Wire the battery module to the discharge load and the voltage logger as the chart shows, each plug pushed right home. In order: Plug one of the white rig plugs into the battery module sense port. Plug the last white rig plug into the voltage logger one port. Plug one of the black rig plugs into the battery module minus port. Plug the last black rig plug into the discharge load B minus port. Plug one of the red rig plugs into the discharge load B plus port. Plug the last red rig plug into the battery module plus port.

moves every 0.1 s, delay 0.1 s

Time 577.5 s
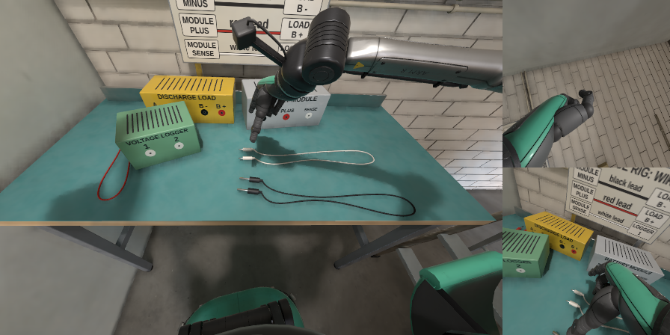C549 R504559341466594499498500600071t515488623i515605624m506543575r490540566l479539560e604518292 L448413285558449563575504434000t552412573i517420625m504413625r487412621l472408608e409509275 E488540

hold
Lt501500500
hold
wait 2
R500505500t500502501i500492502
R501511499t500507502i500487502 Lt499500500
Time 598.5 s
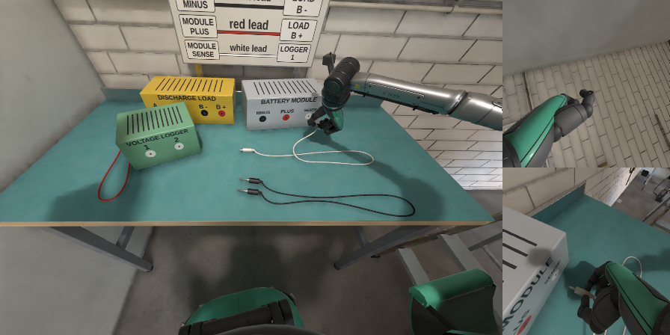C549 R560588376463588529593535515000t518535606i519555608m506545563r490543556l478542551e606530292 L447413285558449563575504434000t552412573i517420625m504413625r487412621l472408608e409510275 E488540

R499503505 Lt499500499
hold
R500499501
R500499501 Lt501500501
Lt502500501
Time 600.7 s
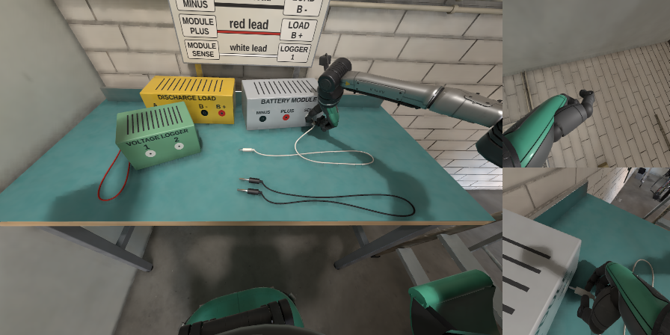C549 R561590385463589528593535512001t518535606i519555608m506545563r490543556l478542551e601531296 L447413285558449563575504434000t551412573i517420625m504413625r487412621l472408608e409510275 E488540

R499500505
R499500505 Lt501500501
R500499504
R500499503 Lt502500501
Rt501508496
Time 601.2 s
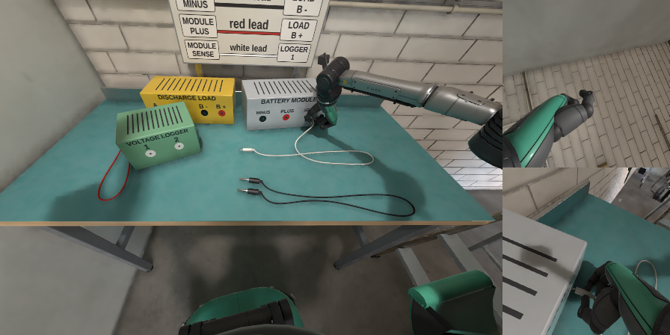C549 R561590387463589528593535512001t518535606i519556608m506545563r490543556l478542551e599531298 L447413285558449563575504434000t552412573i517420625m504413625r487412621l472408608e409510275 E488540

R499500502500500499500t501510495i502491495
Rt501512494i502489494
Rt502514492i502487492
Rt503515492i502486491
Rt503516490i502484489
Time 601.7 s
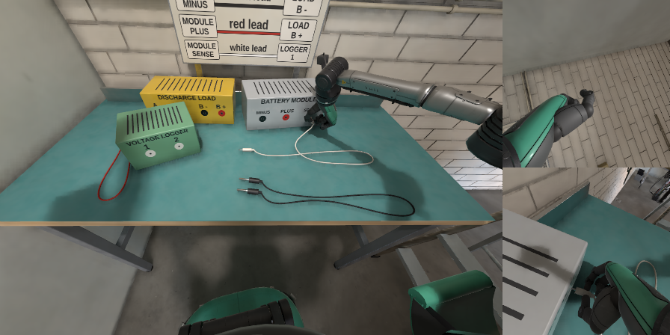C549 R560590387464589528593534511000t517535606i520555608m506545563r490543556l478542551e598531298 L448413285558449563575504434000t553412573i517420625m504413625r487412621l472408608e409510275 E488540

R499499502
R499499503500501500500i503485490
R499499505499503500500 Lt499500500
R499499506498505500500
R498499508499505500500
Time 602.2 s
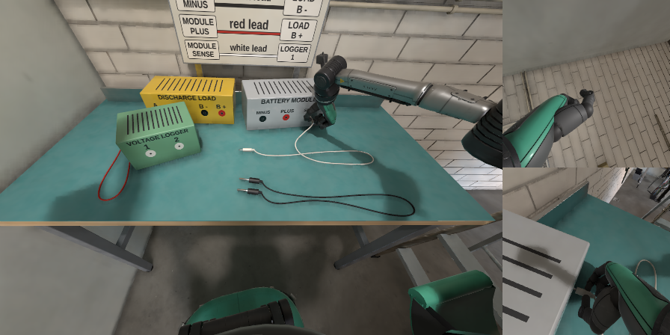C549 R560590388465589528594534508000t517535605i519555607m506545563r490543556l478542551e597531299 L447413285558449563575504434000t552412573i517420625m504413625r487412621l472408608e409510275 E488540

R498499510
R498499510500501500500 Lt499500499
R499500509
R499500507
Lt499500499
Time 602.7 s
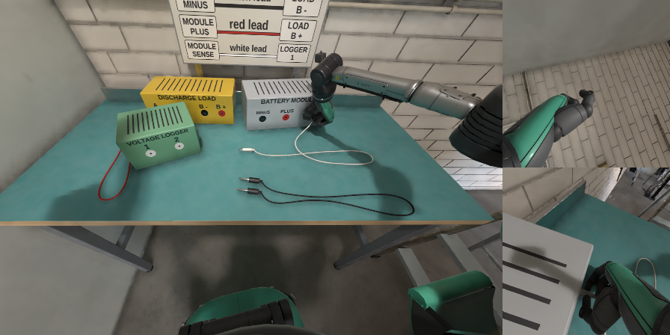C549 R560590390466590529594534504000t516536605i519555607m506545563r490543556l478542551e594531302 L447413285558449563575504434000t551412573i517420625m504413625r487412621l472408608e409510276 E488540

hold
Lt501500501
hold
R500500503501497500500
R501500498502494500500
R502500497502494500500 Lt501500500
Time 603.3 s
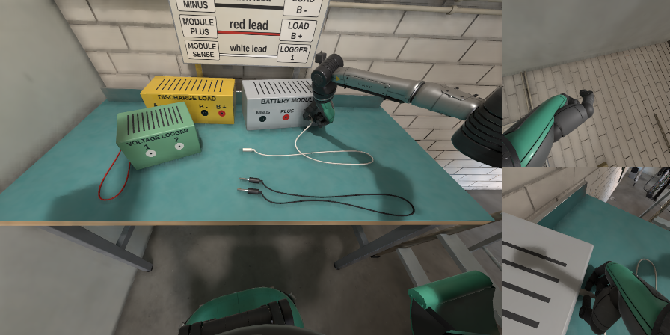C549 R560590389465589529594534509000t517535605i519555607m506545563r490543556l478542551e596531300 L447413285558449563575504434000t552412573i517420625m504413625r487412621l472408608e409510275 E488540

R501500498
Rt503515492i502487493
Rt503511495i501491496
Rt502507497i500494498m500500499
Rt501503499i501497499
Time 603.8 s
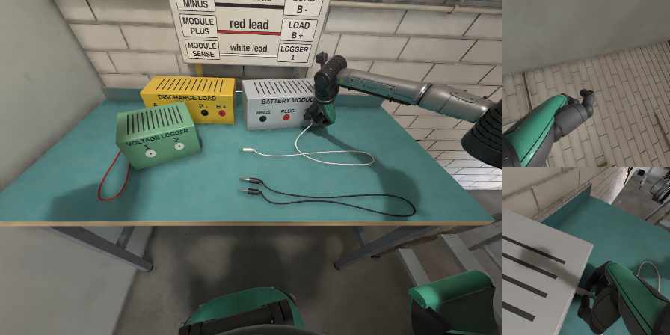C549 R560590389464589529593534512001t518535606i519555608m506545562r490543556l478542551e597531299 L447413285558449563575504434000t553413573i517420625m504413625r487412621l472408608e409510275 E488540

R500501501t499500500i501500500m500500501 Lt499500500
Rt500499499i501501499m500500501
Rt500499499i500501499
Rt500498500i500502499
Rt500496501i500503500
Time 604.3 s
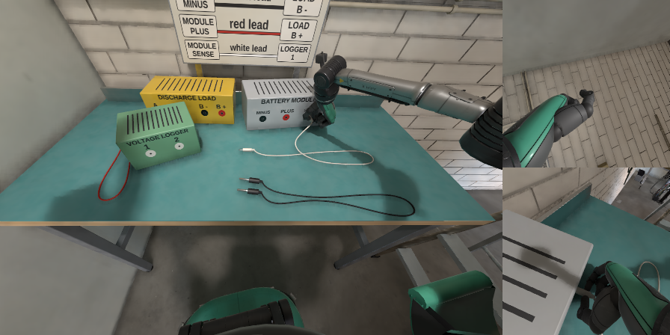C549 R560590389464589529593534512003t518533606i519557607m506545563r490543556l478542551e597531299 L447413285558449563575504434000t552413573i517420625m504413625r487412621l472408608e409510275 E488540

R501499500t499491501i498511500m500499504r500499502l500499501
R501497499t499491501i498509500m500498507r500498506l501498505 Lt499500499
R502495497t499495500m500498507r500498505l500498504
R503493495t500501499m500499507r500498507l501498504 Lt499500499
R504490493m500500505l500499504
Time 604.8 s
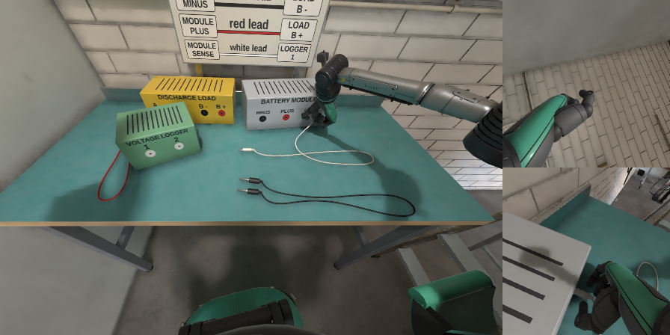C549 R561588388464589529593534512016t517524607i517567607m506543571r490541561l478540555e598531298 L447413285558449563575504434000t551412572i517420625m504413625r487412621l472408608e409510275 E488540

R504488489t500502500r500499505 Lt501500501
R504486485r500500502l500501503
R505484482r500500501l501500502
R505485482499500501500
R504487483 Lt501500500
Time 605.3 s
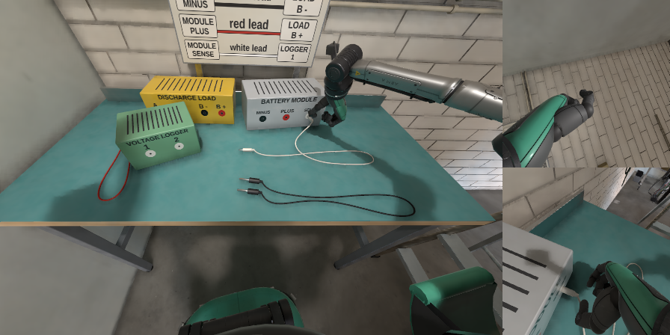C549 R563581380464589529593534511014t517526607i517567607m506543574r490540566l479539559e605529293 L447413285558449563575504434000t552412573i517420625m504413625r487412621l472408608e409510275 E488540

R502490487
R502494492
R501497496
hold
hold
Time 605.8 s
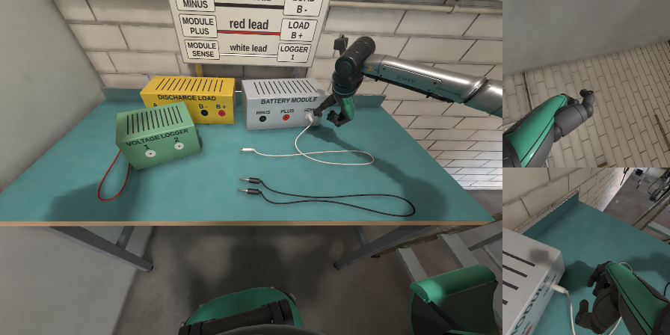C549 R564578376464589528593534511014t517526607i517567607m506543574r490540566l479539560e608528290 L447413285558449563575504434000t553413573i517420625m504413625r487412621l472408608e409510275 E488540

R500498500 Lt499500500
R500495500
R499490500
R497485499501499499500
R494481497503497498500
R488481493505493496500 Lt499500499
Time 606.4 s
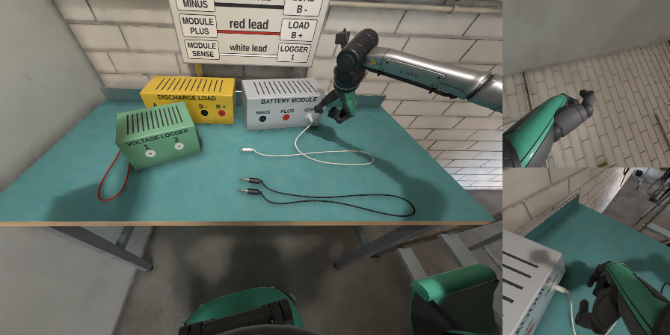C549 R563573375464589529593533513014t517526607i517567607m506543574r490540566l479539560e608527290 L447413285558449563575504434000t552413573i517420625m504413625r487412621l472408608e409510275 E488540

R481483490507489494500e502492497
R471490486510484491500
R464499483512480489500 Lt499500499
R460506480512476489500 Lt499500500
R458510479511473489500 Lt501500501
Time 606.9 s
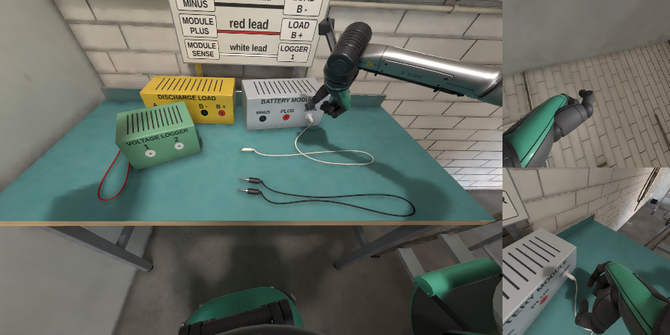C549 R550568369470589535589514543014t517526607i517567607m506543574r490540566l479539560e609525289 L447413285558449563575504434000t551412572i517420625m504413625r487412621l472408608e409510275 E488540

R458511479509472489500
R459511480507471491500
R459510482503469492500
R461511482500468493500e498499502 Lt501500500
R463510483498469495500e498497502
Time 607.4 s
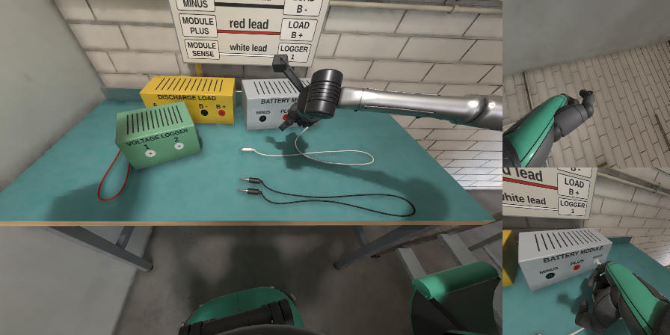C549 R529573360468590531559493581014t517526607i517567607m506543574r490540566l479539560e608527290 L447413285558449563575504434000t552413573i517420625m504413625r487412621l472408608e409510275 E488540

R465510485496470496500
R469513488495473497500
R474516490494477498500
R480517493495483499500
R485517495497489500500
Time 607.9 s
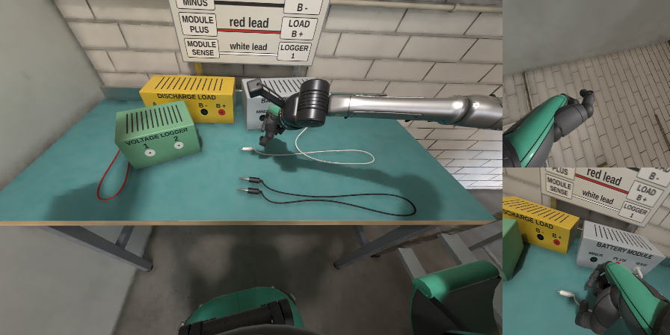C550 R510581351466594504506498600014t517526607i517567607m506543574r490540566l479539560e604527293 L448413285558449563575504434000t553413573i517420625m504413625r487412621l472408608e409509275 E488540

R491515497498494500500 Lt499500500
R495511499
R497507500
R498504500
hold
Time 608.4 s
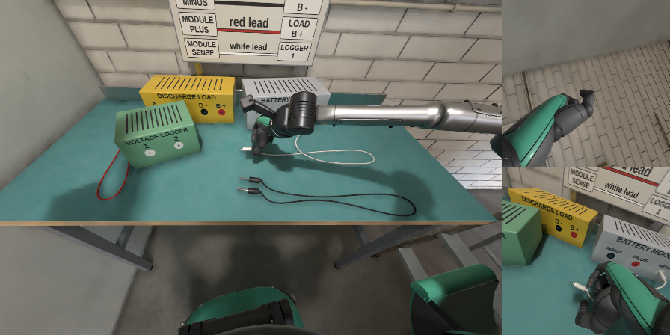C550 R506587349466594500498500600014t517526607i517567607m506543574r490540566l479539560e602529295 L448413285558449563575504434000t552413573i517420625m504413625r487412621l472408608e409509275 E488540

Lt499500499
hold
Lt499500499
hold
R499501502 Lt501500501
R498504506
R497508511
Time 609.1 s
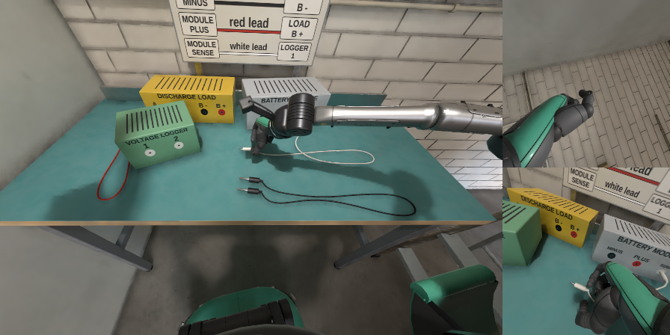C550 R505588351466594500499500600014t517526607i517567607m506543574r490540566l479539560e601529296 L448413285558449563575504434000t551413573i517420625m504413625r487412621l472408608e409509275 E488540

R496511514
R495512514 Lt501499500
R496512512
R498511507
R499510503
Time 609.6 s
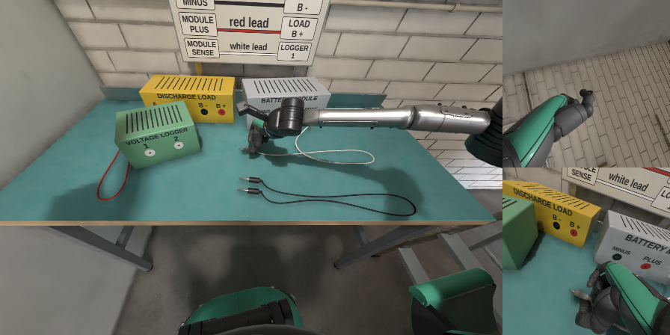C550 R503595357466594499498500600014t517526607i517567607m506543574r490540566l479539560e597531299 L448413285558449563575504434000t553412573i517420625m504413625r487412621l472408608e409509275 E488540

R500509501
R500509500e498500501
R500509499
R500507500
R500506499 Lt499500500
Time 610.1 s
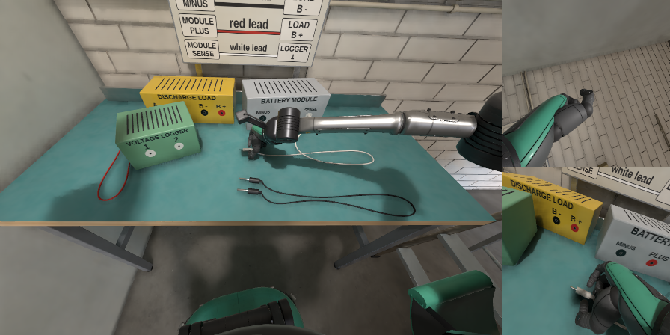C549 R503600358466594500499500600014t517526607i517567607m506543574r490540566l479539560e596533300 L447413285558449563575504434000t553412573i517420625m504413625r487412621l472408608e409510275 E488540

R500503500
Lt499501500
hold
Lt499501499
hold
Rt500502501i500498501
R500501500t500505501i500496501 Lt501500501
R500500500i500495500
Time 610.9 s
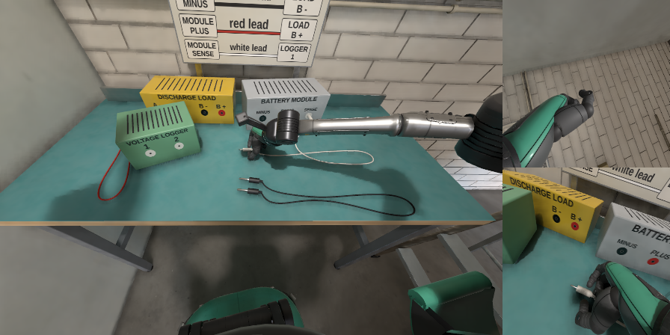C549 R503600358466594500499500600012t517527606i517566608m506543574r490540566l479539560e596533300 L447413285558449563575504434000t551413572i517420625m504413625r487412621l472408608e409510275 E488540

Ri501495500
Ri501495500
Ri501495500
Rt500502500i501495500
Rt500503500i500495500
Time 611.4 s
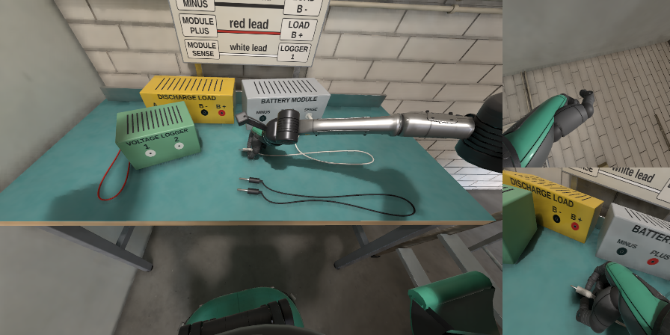C549 R503600358466594500499500600005t518531607i519559608m506543574r490540566l479539560e596533300 L447413285558449563575504434000t552413573i517420625m504413625r487412621l472408608e409510275 E488540

Rt500504500i500495500
Rt499504500i500495500
Rt500503498i501496498
Rt501510494i502490493m500500498r500501498l500500498
R500500501t502516490i504485488m500500497r500500497
Rt501512493i503489492m500500497l501500497
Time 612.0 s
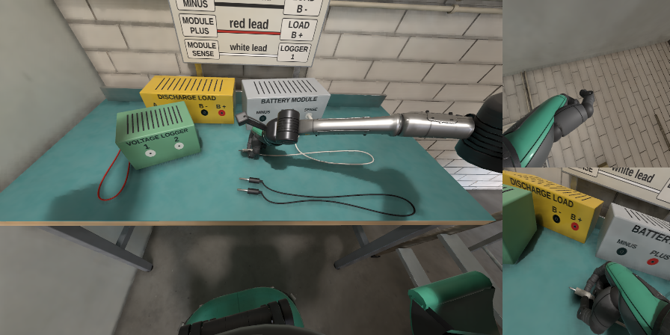C549 R503600358466594500499500600000t518534606i519555608m506543573r490540565l479539559e596533300 L447413285558449563575504434000t552413573i517420625m504413625r487412621l472408608e409510275 E488540

R500499500t500506497i501493496m500500497r500500497l501501497
Ri501494496m500500497r500500497
Rm500500497l500500498 Lt499500499
Rm500500497r500500497l500500498
hold
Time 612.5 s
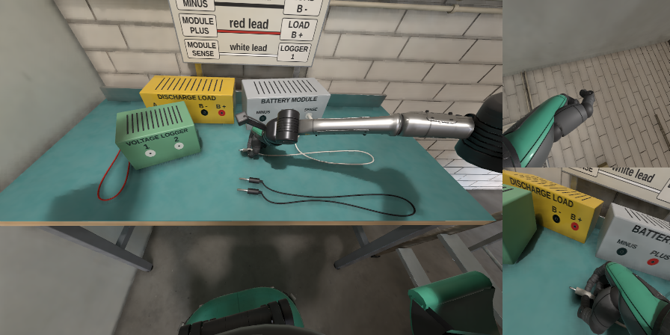C549 R503600358466594500499500600000t518535606i519556607m507543567r490540560l479540554e596533300 L447413285558449563575504434000t551413572i517420625m504413625r487412621l472408608e409510275 E488540

Rm500500497r500501497l500501498 Lt499500499
Lt499500500
R500498500 Lt501500501
R500497500m500501498r500501498l500501498
R500496500
R500494500
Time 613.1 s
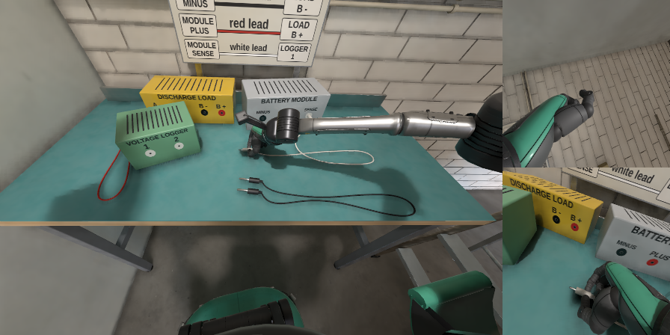C549 R503599358466594500499500600000t518535606i519556607m507544564r490541557l478541552e596533300 L447413285558449563575504434000t552413573i517420625m504413625r487412621l472408608e409510275 E488540

R500489500m500501499r500502499
R500485500
R501483500
R500483499
R500487499
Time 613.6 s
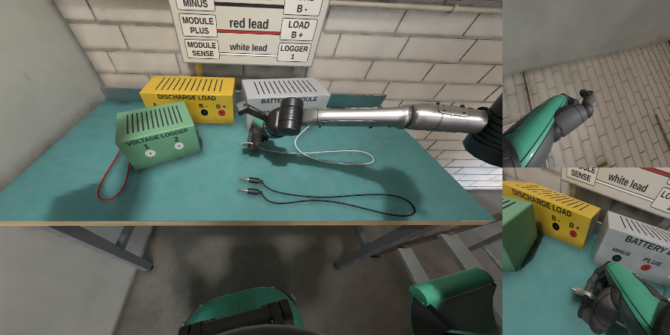C549 R503592358466594500499500600001t518535606i519556607m507545563r490543556l478541551e597530299 L448413285558449563575504434000t552412573i517420625m504413625r487412621l472408608e409510275 E488540

R500494500
hold
hold
hold
R500495500
R499489499500501500500 Lt499500500
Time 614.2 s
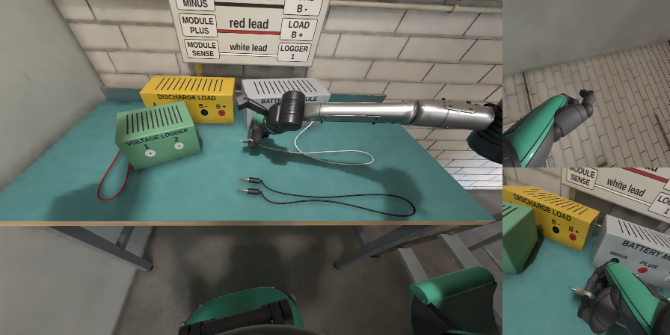C549 R503590358466594500499500600001t518535606i519556607m507545563r490543556l478541551e597529299 L447413285558449563575504434000t552412573i517420625m504413625r487412621l472408608e409510275 E488540

R496484497501503501500
R493482495503506502500
R486482490506511503500 Lt499500499
R479483486507515505500
R472489481508520509500i502492496e472500516
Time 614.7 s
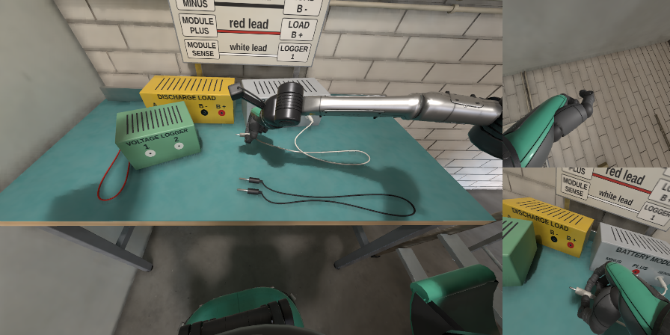C549 R498581355463592510511494599001t518535606i519556607m507545563r490543556l478541551e594527301 L448413285558449563575504434000t551412573i517420625m504413625r487412621l472408608e409510275 E488540

R466496478509524512500t501508496i502490495e460504521 Lt501500501
R461499475506526515500t501510495i502489493 Lt502500501
R458500474502526517500t501512494i502487492
R456501474496524518500t502513492i502486490
R455502474490522518500t503515491i501485489e444511509
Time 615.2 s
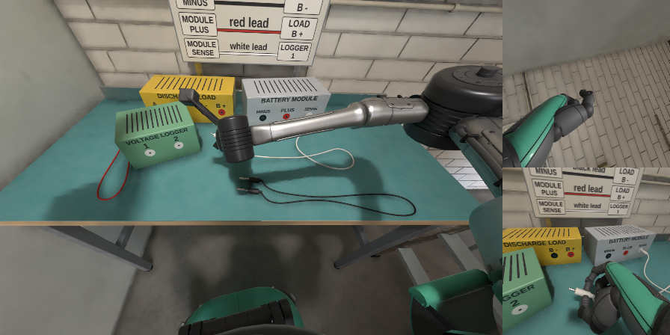C550 R478578343452579538556494583001t517535606i521555608m507545563r490543556l478541551e568533311 L448413285558449563575504434000t552412573i517420625m504413625r487412621l472408608e409509275 E488540

R455501474483518517500t503515491e450504504
R455500475479515515500i503485490
R455500476475512513500l500501500
R456500477473509511500
R460504480475507509500
